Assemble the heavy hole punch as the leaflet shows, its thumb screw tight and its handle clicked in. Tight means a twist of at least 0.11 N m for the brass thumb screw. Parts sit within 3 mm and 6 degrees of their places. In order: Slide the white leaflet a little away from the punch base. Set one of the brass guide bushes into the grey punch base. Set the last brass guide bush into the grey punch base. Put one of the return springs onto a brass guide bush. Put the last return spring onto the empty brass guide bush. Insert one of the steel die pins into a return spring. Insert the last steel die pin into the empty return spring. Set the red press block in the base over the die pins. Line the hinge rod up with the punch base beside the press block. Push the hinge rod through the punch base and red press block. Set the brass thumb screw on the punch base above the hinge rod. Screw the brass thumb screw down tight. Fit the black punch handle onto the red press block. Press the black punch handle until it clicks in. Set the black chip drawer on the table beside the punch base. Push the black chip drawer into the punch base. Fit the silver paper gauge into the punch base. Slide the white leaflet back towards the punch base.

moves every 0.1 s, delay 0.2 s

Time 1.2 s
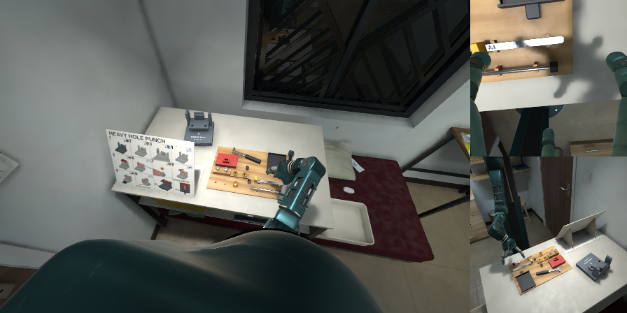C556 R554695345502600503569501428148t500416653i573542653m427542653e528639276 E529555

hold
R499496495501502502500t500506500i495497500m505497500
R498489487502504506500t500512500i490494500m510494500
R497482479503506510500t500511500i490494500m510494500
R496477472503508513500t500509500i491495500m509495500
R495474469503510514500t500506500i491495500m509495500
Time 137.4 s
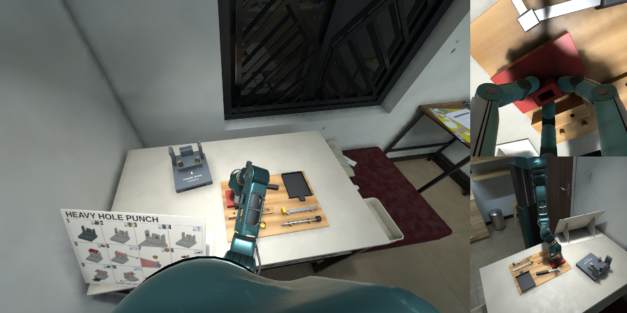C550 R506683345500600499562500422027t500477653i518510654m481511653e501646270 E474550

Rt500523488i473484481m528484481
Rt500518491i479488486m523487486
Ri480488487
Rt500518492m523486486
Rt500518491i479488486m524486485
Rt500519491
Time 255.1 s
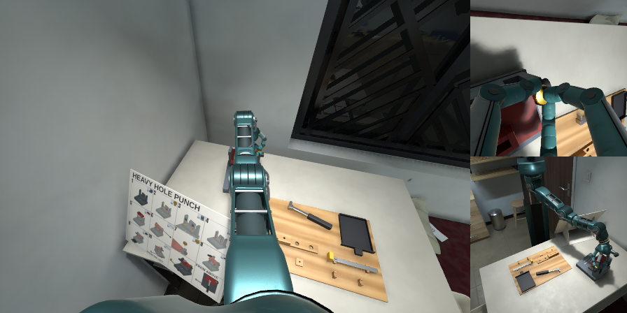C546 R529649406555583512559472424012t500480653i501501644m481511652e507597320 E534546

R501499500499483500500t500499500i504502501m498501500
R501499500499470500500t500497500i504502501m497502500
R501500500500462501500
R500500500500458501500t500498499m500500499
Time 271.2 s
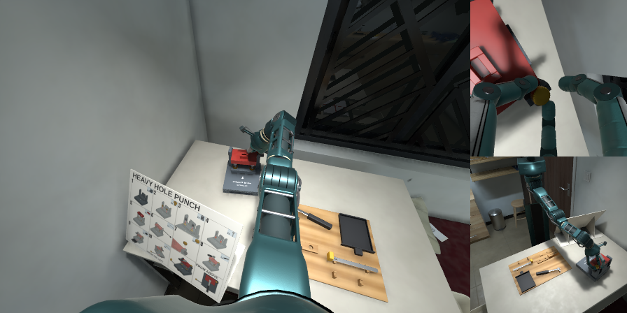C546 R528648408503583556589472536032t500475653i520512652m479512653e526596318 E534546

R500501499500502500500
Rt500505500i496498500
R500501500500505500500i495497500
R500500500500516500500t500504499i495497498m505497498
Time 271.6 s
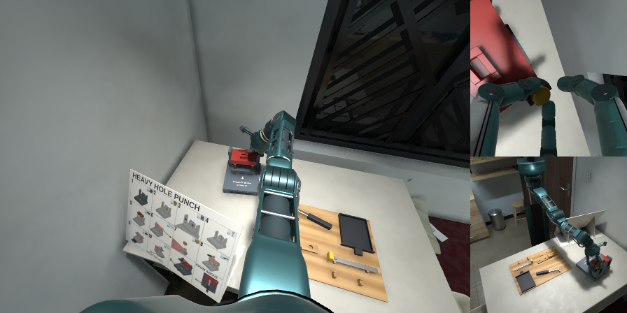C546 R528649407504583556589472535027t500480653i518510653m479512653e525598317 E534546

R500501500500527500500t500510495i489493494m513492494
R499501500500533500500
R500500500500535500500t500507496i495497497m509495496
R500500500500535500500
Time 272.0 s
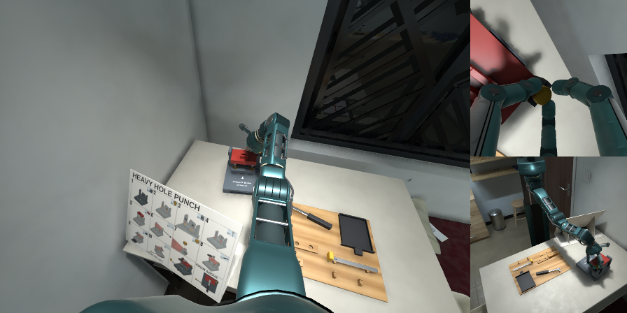C546 R528649407522583551596472504017t500481652i508505648m481511652e520606314 E534546

R500500500500535500500t500507497
R500500500500535500500t500509496i499499499m510494495
R500500500501535500500t500508497i500500499m509494496
R499500500501535500500t500510496i498499499m511493495
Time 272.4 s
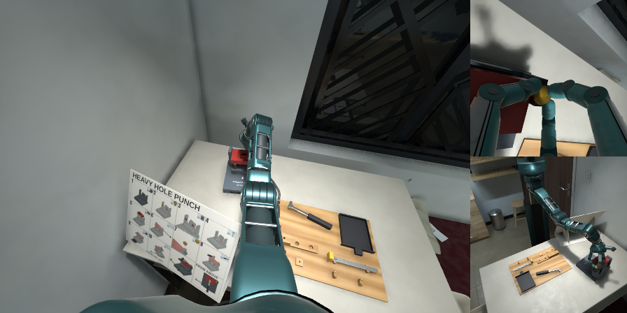C546 R529649407544583533585472456016t500481652i507504647m482511652e513607315 E534546

R499500500500532500500t500512495i496498498m513492493
R499500500500520500500t500514494i495497497m515491492
Rt500515493i494496496m517490491
Rt500513494i498499499m515491492
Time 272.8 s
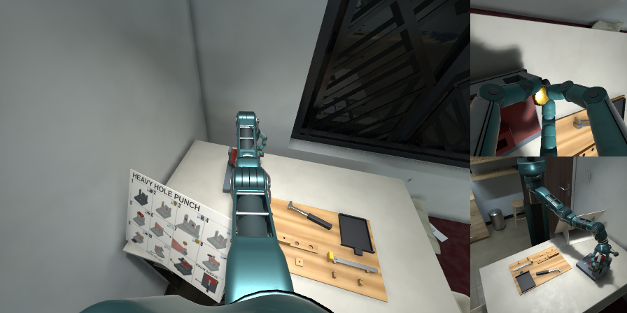C546 R529649407554583512559472424013t500481652i503502645m482510652e507596320 E534546

R500500499500500500500t500515493i498499499m517490491
Rt500510496i505503503m510493495
Rt500505498i506503504m505496498
R500499499t500502499i501501501m502499499
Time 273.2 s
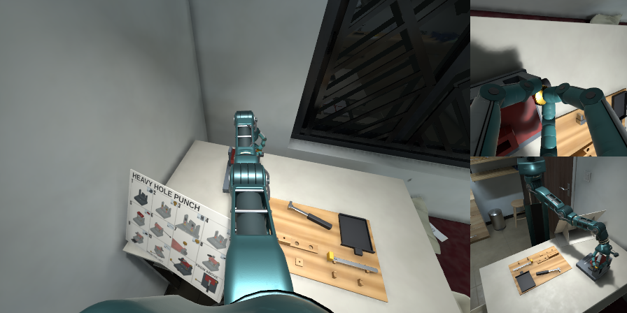C546 R529649406555583512558473424011t500481652i501501644m482510652e507596320 E534546

R501499499500499500500t500500499i497499498m499500500
R501499500500498500500t500499500i497498498
R501498500500495500500t500499500i500500499m499501500
R501498500500483500500t500498500i502501500m498501500
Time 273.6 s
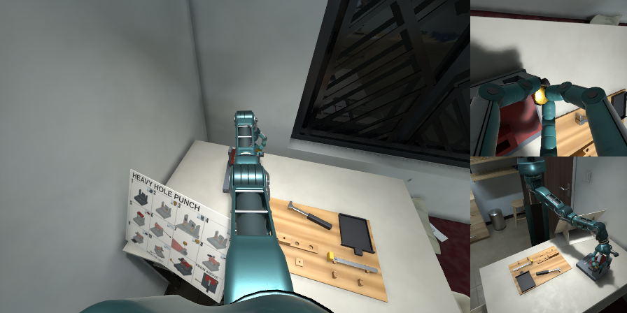C546 R529649406554583513560472425014t500479652i502501645m481511652e507597320 E534546

R501499500500470500500t500497500i503502500m497502500
R501500500500462500500t500498500
R501500500500458500500i510506504m499501500
R501500500500457500500t500499500i513507506m501500500
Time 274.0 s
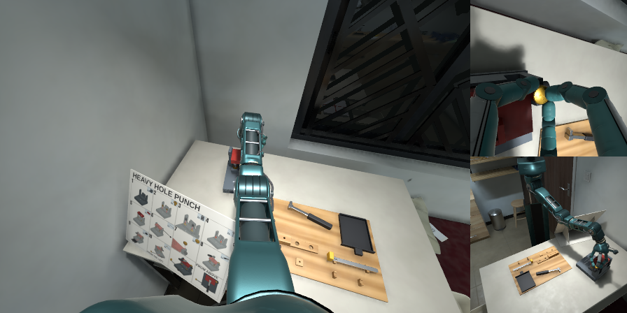C546 R529648407546583532583472452020t500476652i504502644m478513652e512607315 E534546

R500500501500456500500i513508506
R500500500499458501500i509505504
R500500500499461501500i506503503
R500500500500469500500
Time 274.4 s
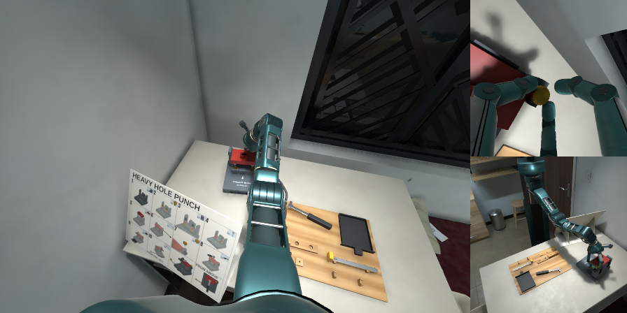C546 R528648408519583553595472510030t500475652i518510651m479512652e521605315 E534546

R500500499500483500500i502501501
hold
R500499500
hold
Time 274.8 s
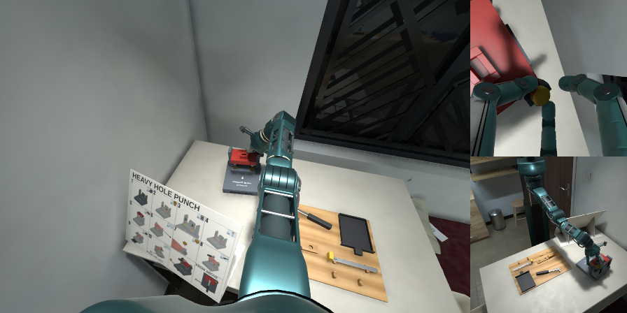C546 R527648408503583556589472537032t500475652i521512652m479512652e525596318 E534546

hold
R500501499500501500500t500505500i496498500m503498500
R500501499500502500500m508496500
Rt500505500i496498500m505497501
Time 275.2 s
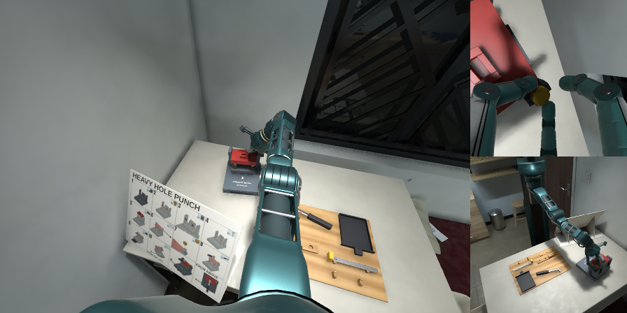C546 R528648408503583556589472536031t500476653i520512652m479512652e525596318 E534546

R499500500500504500500i496497500m498501500
R499501500500516500500t500500499i496498500
R499501501500528500500t500507497i493496496m510494495
R499501500500534500500t500513494i486492492m520489491
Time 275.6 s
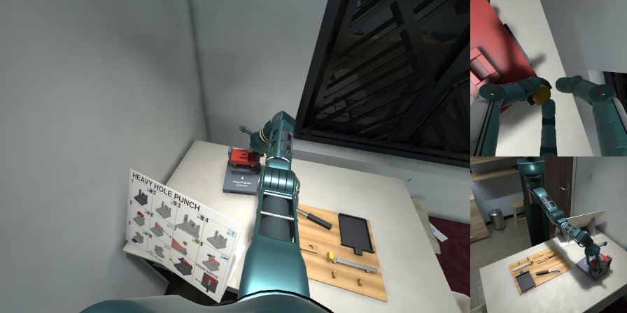C546 R528648408509583555592472526025t500479653i515509653m480512653e524601316 E534546

R500500500500535500500t500516493i485491490m522487489
R499500500500535500500t500513494i491495495m518490491
R499500501501535500500t500511495i499500500m515491493
R499500500501535500500t500510496i505503503m513493494
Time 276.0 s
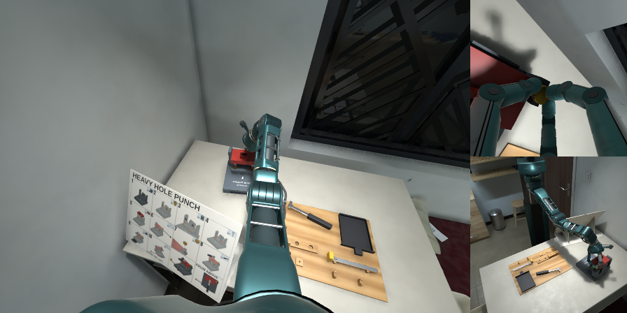C546 R528649407534583543594472479011t500481652i501501644m482510652e516608314 E534546

R500500500500534500500t500511495i503502502m515491492
R500500501500534500500t500513494i499500499m517490491
R499500500500532499500t500515493i496497497m519489489
R499500500501521500500t500517492i494497496m521487488
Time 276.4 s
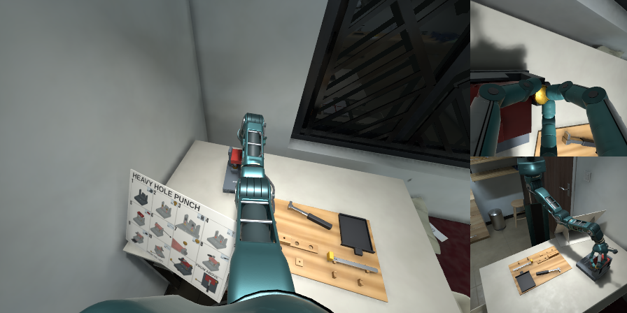C546 R529649407551583521571472436013t500481652i504502646m482510652e509602317 E534546

Rt500518491i495497496m521487487
R500500500500501500500i497498498m521487487
Rm521487487
Rt500515494i503502503m518489490
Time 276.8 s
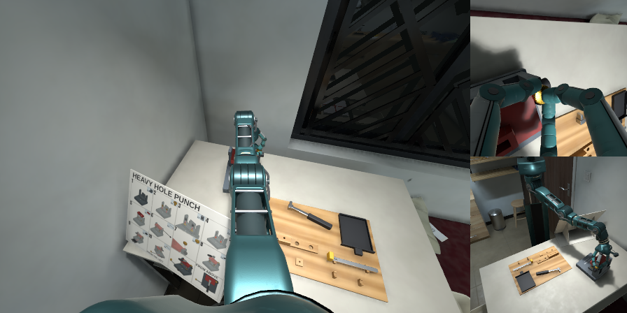C546 R529649406555583512558472424011t500481652i498499642m483510652e507596320 E534546

Rt500509496i504502503m511493494
Rt500503499i501501501m504497499
R501499500500499500500t500499500i498499498m499500500
R501499500500498500500t500499500i499499498
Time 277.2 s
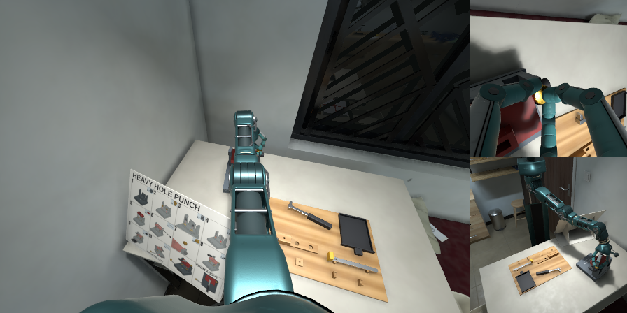C546 R529649407555583512558472424011t500480652i501500644m482510652e507596320 E534546

R501499500500495500500t500499499i500500498m499501499
R501499500500483500500t500498499i502501500m499501499
R501499500500470500500t500497500i504502501m497502500
R501500499500462500500m498501500
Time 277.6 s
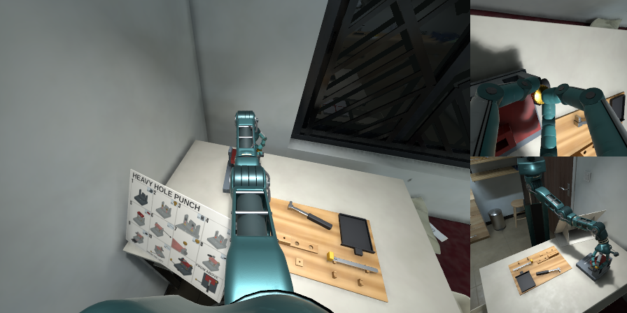C546 R529648407553583518567472431014t500478652i500500642m480512653e508601318 E534546

R501500500500458501500t500499500i503502501
R501500500499457501500i511506506
R501500501500456500500i514508508
R500500501500458500500i514508507
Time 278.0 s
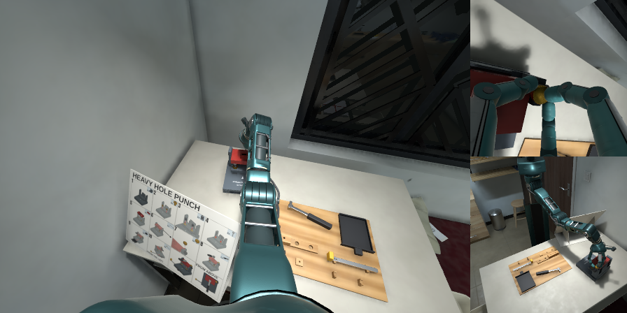C546 R529648407534583544594472479020t500476652i505503644m478513653e516608314 E534546

R500500500499461501500i510506505
R500500499499469501500m501500500
R500500499500483500500i504502502
hold
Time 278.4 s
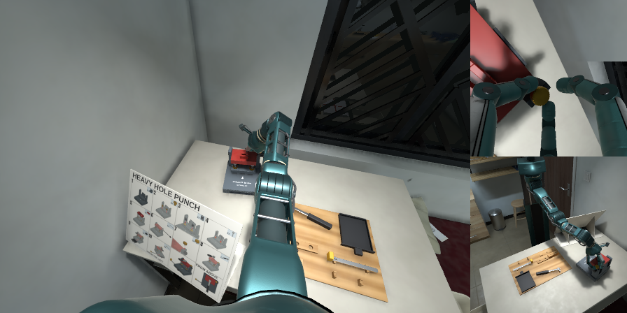C546 R528648408506583555591472532031t500476652i519511652m478513653e525597317 E534546

Rt500499500
hold
Rt500504501i496498500m504498500
Rt500509501i495497500m505497500
